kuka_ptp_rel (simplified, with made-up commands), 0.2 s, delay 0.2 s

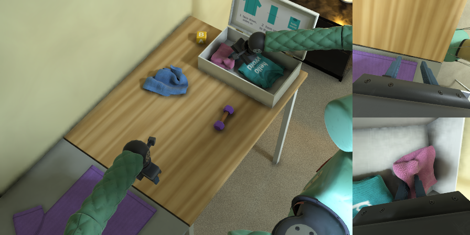R joints 44 64 -66 89 53 -40 -59, 833 -553 31, 56 3 -83, 83 5 56, 17. L joints 90 50 -114 116 83 -59 -20, 659 179 152, 0 -18 -98, -100 -7 2, 51. Torso joints 795. Base. Camera 0 697 1670, 41 -41 -81, -75 -66 -4

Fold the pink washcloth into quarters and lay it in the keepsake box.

R: GRIP(24.4)
